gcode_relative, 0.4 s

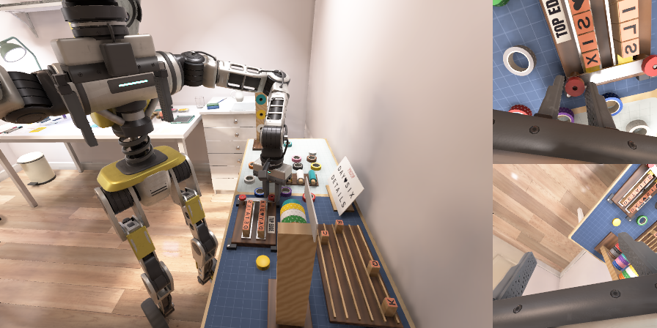R 387 -115 410, 0 0 -100, 0 100 0, 110. L 388 231 59, 0 0 -100, -99 -16 0, 30. Base. Camera 755 -224 526, -63 59 -51, 71 70 -5

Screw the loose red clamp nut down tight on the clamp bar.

T2 G91 G1 X0.0 Y0.0 Z0.0 A0.0 B0.0 C0.3 S0.0
